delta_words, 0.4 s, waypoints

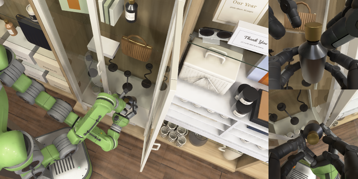R -24 1216 498, 30 89 36, 72 4 -69, 38, tips 18 -27 147, 18 27 147, -18 27 147, -18 -27 146. L 11 1276 536, 43 -20 88, 88 -10 -46, 43, tips 19 28 146, 18 -30 146, -18 -32 146, -18 30 146. Camera 2237, 3 90 43, 100 -3 0

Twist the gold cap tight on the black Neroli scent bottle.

R right 3 down 8 away 4 tipaway 0 close 13t500507500i500493500m500493500r500507500 L right 0 close 14t500468486i500547477m500547477r500455478
